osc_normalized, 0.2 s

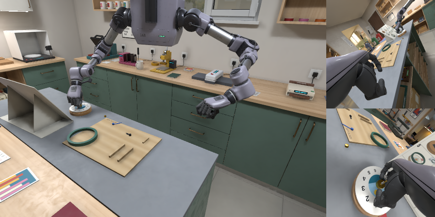R 340 -410 916, -1 -2 -100, 91 42 -1, 17, tips 15 24 108, 23 69 109, 5 43 74, -11 40 66, -27 38 59. L 379 381 1023, 14 -31 -94, -40 85 -34, 10, tips 15 -29 108, 22 -64 109, 5 -44 74, -11 -40 66, -27 -38 59. Base. Camera 1157 434 1453, -84 -28 -46, -33 94 2

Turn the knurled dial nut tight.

[0.007, 0.008, 0.001, -0.001, 0.004, 0.582, 0.65, 0.000, 0.000, 0.000, 0.000, 0.000, 0.000, 0.000, 0.000, 0.000, 0.000, 0.000, 0.000, 0.000, 0.000, 0.000, 0.000, 0.000, 0.000, 0.000, 0.000, 0.000, 0.79, 0.000, 0.000, 0.000, 0.000, 0.000, 0.000, 0.000, 0.000, 0.000, 0.000, 0.000, 0.000, 0.000, 0.000, 0.000, 0.000, 0.000, 0.000]
